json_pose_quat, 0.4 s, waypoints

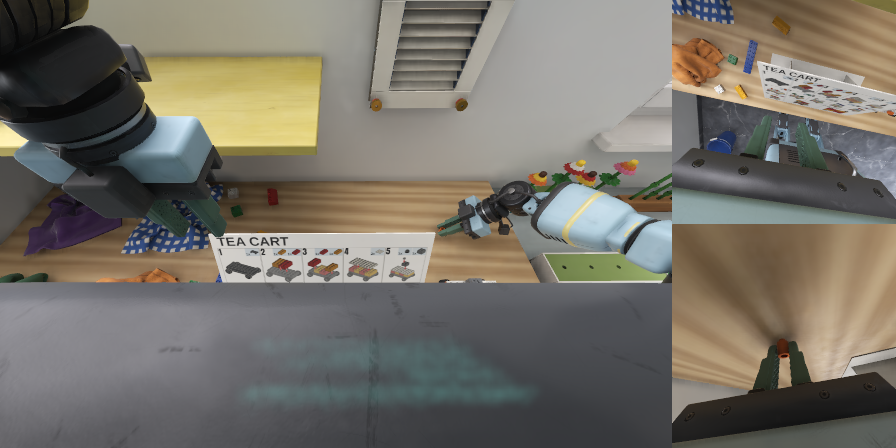R 487 -335 22, 7 57 -82, -99 13 0, 15. L 259 162 403, 0 0 -100, 0 -100 0, 35. Base. Head 0 57. Camera 117 0 622, 55 0 -84, 0 -100 0
{"right": {"position": [0.487, -0.335, 0.022], "rotation": [0.225, -0.628, 0.718, 0.199], "gripper": 0.015}, "left": {"position": [0.259, 0.162, 0.403], "rotation": [0.002, 1.000, 0.002, 0.000], "gripper": 0.035}, "base": [0.000, 0.000, 0.000], "head": [0.001, 0.994]}

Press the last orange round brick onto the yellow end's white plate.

{"right": {"position": [0.487, -0.335, 0.025], "rotation": [0.221, -0.630, 0.719, 0.195], "gripper": 0.000}, "left": {"rotation": [-0.002, 1.000, 0.002, 0.000]}, "base": [-0.001, 0.000, 0.000], "head": [0.002, 0.992]}
